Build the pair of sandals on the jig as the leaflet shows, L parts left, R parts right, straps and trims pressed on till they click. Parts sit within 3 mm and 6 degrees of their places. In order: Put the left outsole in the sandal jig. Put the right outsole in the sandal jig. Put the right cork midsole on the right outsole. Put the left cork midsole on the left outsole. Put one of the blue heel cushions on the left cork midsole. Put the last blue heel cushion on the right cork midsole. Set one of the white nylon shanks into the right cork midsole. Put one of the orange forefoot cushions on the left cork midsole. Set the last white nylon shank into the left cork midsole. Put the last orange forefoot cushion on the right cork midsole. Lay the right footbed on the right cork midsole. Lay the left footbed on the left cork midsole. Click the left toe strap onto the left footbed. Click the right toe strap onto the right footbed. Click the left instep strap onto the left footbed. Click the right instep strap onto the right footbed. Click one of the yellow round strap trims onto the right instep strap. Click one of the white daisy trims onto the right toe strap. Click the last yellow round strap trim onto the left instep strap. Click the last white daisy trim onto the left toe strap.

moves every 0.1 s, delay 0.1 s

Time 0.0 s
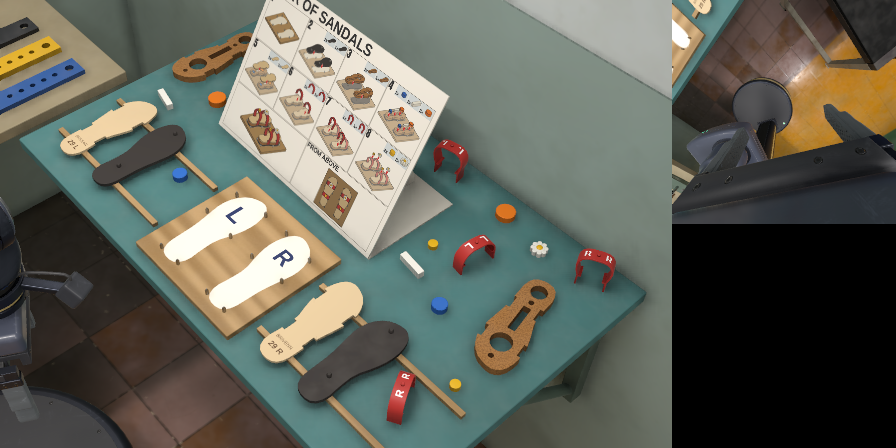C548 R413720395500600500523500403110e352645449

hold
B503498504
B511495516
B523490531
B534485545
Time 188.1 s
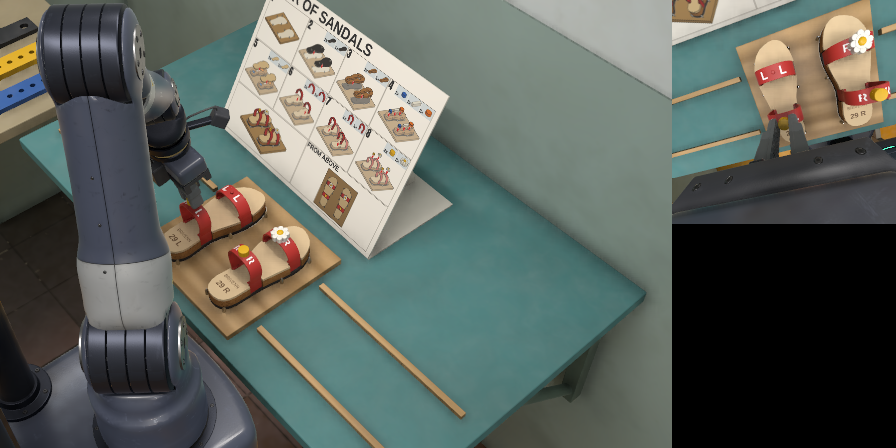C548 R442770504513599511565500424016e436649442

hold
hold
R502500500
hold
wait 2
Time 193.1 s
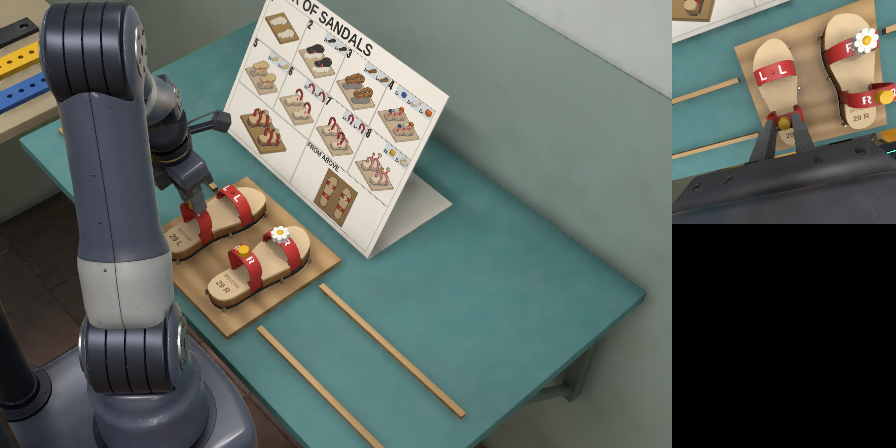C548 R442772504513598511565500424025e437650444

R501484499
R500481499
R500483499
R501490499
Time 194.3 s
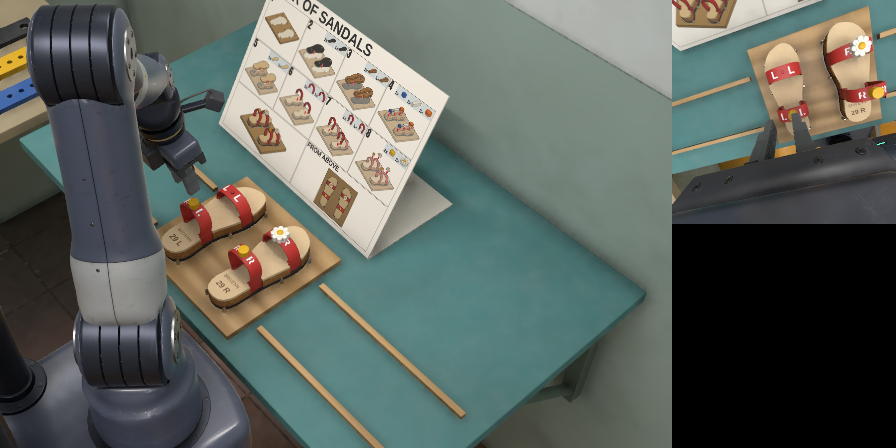C548 R439764508513598512565500424025e434648440

B499554500
B500559500
B500560501
B499557501
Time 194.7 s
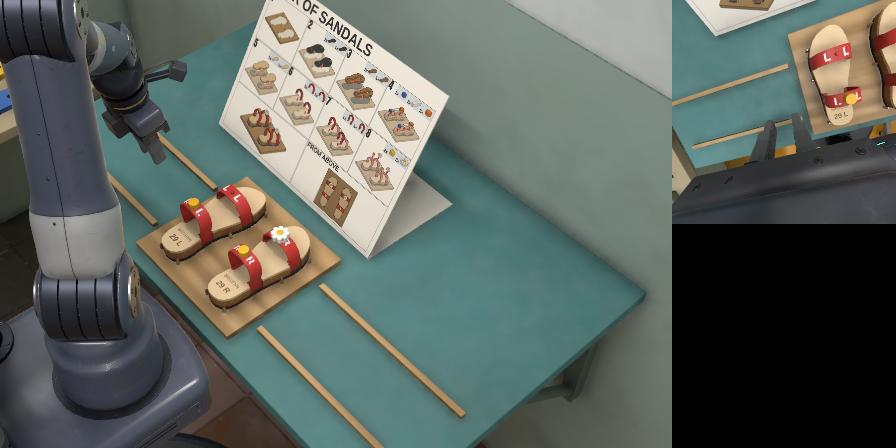C548 R421765529513598511565500424025e415648462

B499550500
B499541500
B500529500
B500514500
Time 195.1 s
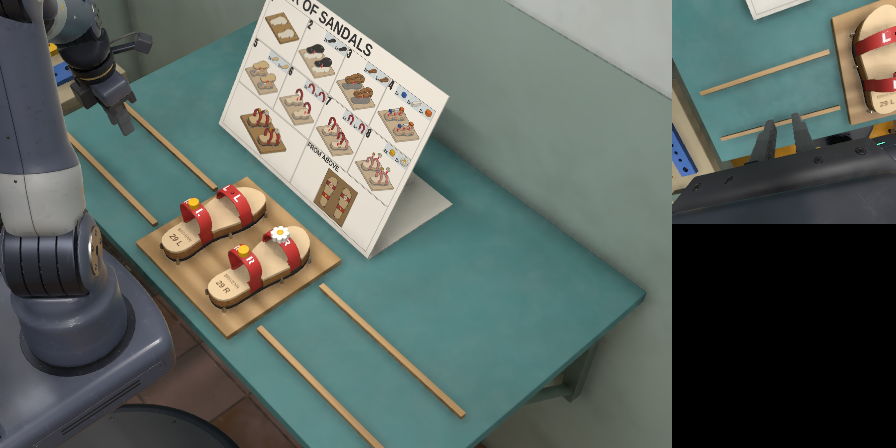C548 R409765542513598511565500424025e405648474

hold
R501499498
hold
hold
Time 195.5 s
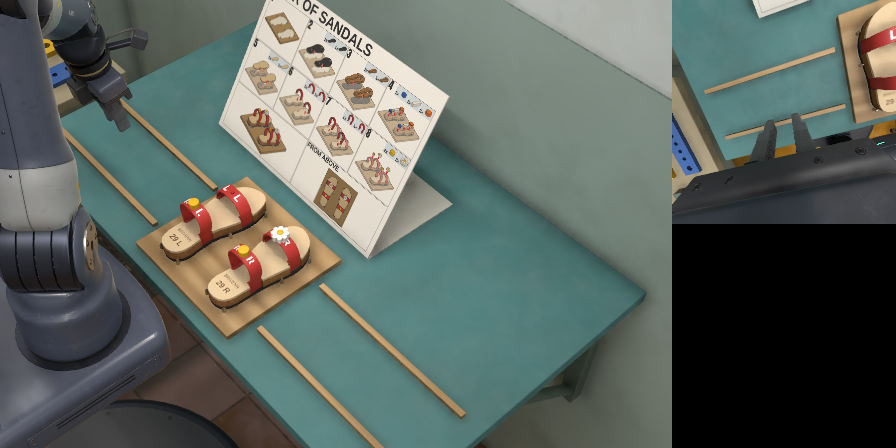C548 R408764543513598511565500424025e403648476

hold
hold
R507501507500500500513
R514503517500499501500
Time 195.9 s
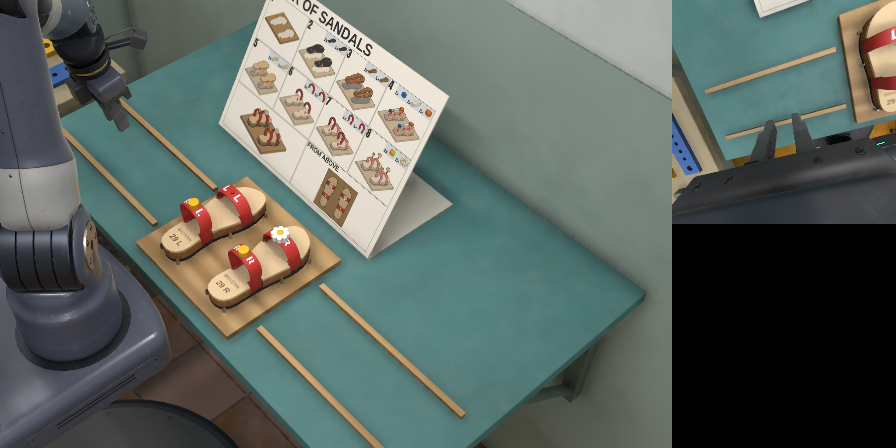C548 R409765544513598511565500424026e403648478

R521507531499498502500
R526511545498498502500
R526514552498497502500
R524514553498497502500
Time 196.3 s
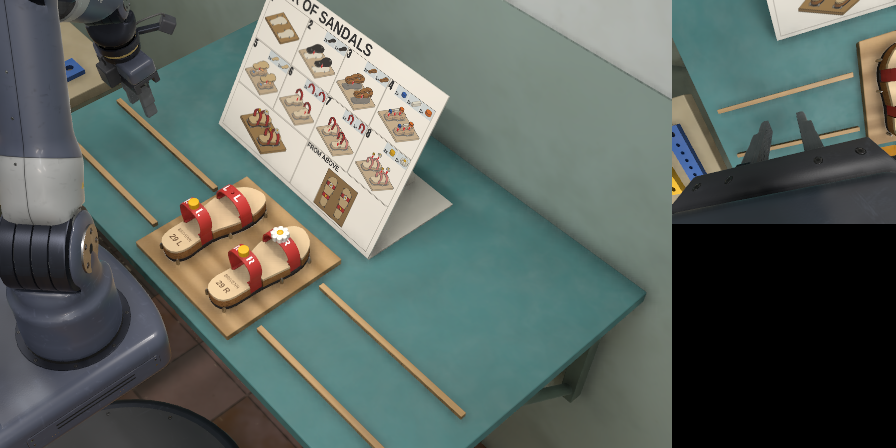C548 R418768559510599509567500426038e406652489

R522514552498497502500
R522516554498496503500
R523517553497496503500
R526518550497496503500
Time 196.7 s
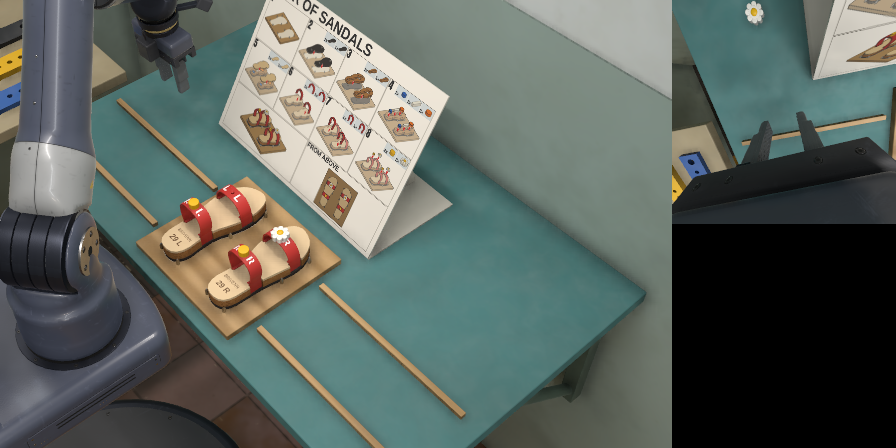C548 R429776585505600505571500430038e414670514

R530519547498497502500
R535520542499497502500
R542520537499497502500
R544518528498497502500
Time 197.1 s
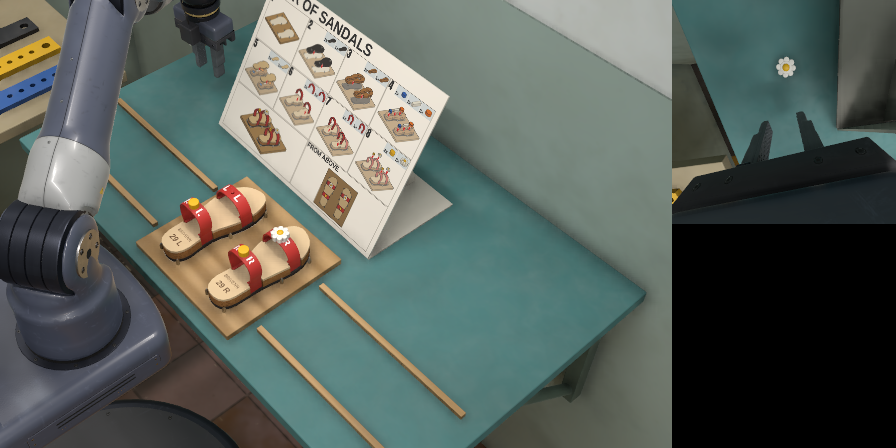C548 R442784603501600501575500433038e421686526

R535513517
R523507508
R510501502
hold
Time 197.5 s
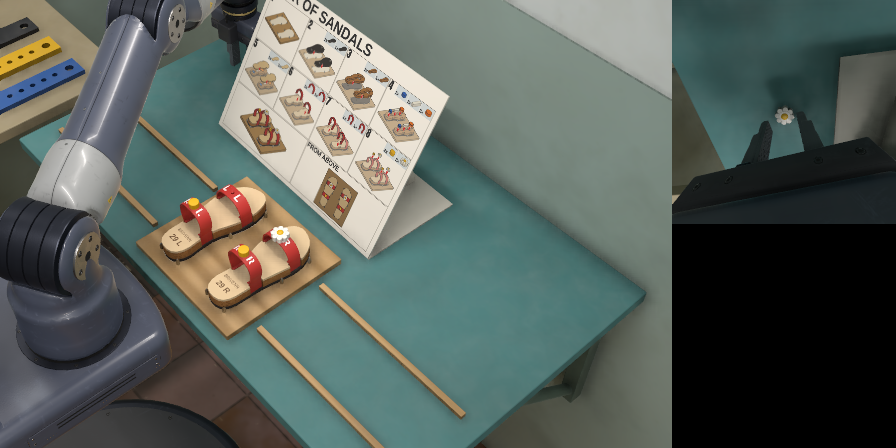C548 R455789610500600499576500435038e431705533

hold
hold
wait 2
R499498499
hold
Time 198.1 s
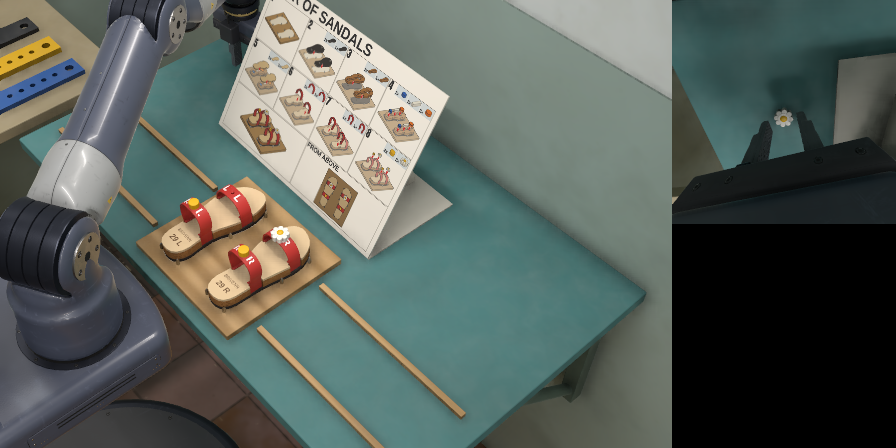C548 R455789610500600500576500435038e430704533

hold
hold
R500505499500499500500
R499510499
R499512499
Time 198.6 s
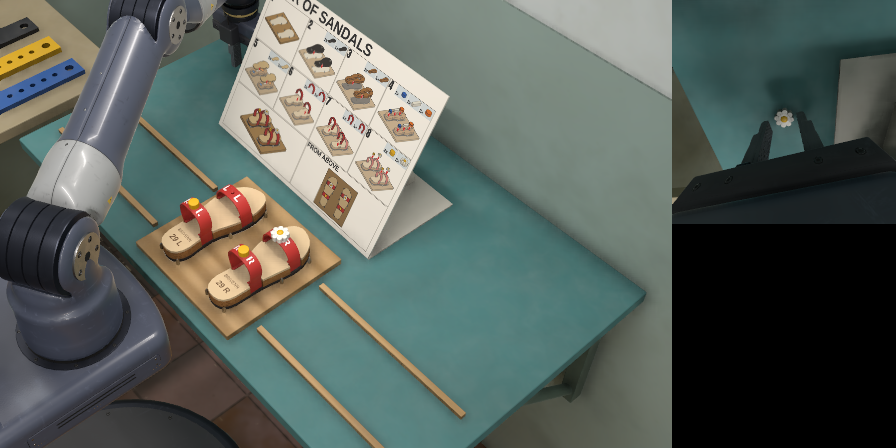C548 R455791610500600500576500435038e430705533

R499508499
R500504499
hold
hold
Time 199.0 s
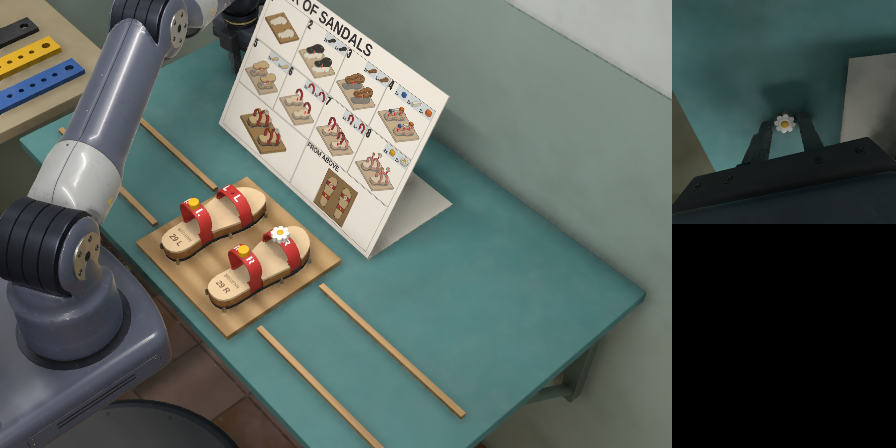C548 R455794610500600500576500435038e431707534

R500499498500500500479
hold
hold
hold
hold
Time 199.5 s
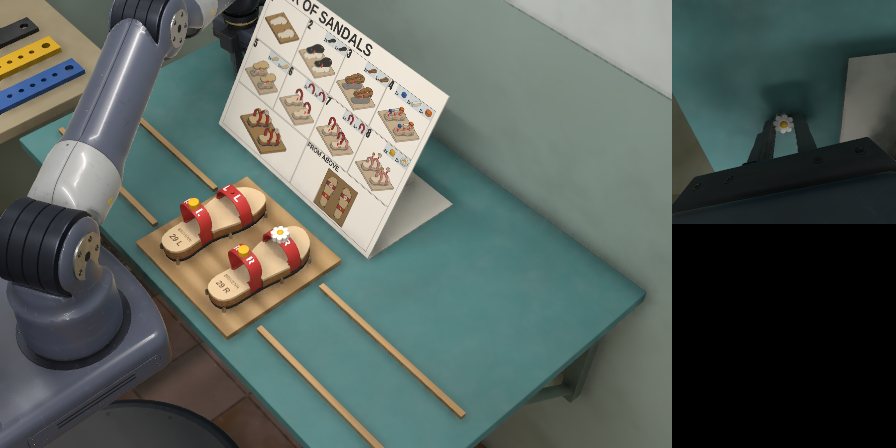C548 R455794610500600499576500436027e431707534

hold
R500490499
R496481498
R477476492500498500500
R458477483500496500500
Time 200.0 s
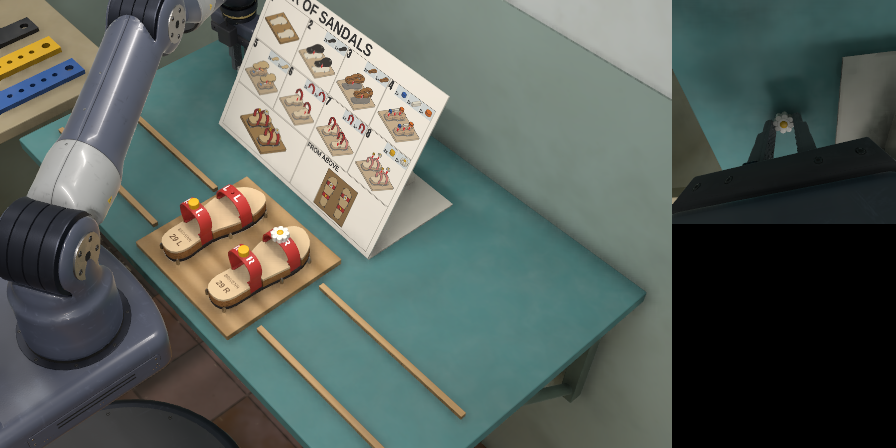C548 R451788609500600499577500436027e428701533

R456477469500495500500
R466478455500494501500
R483482445500494501500
R494485439499494500500
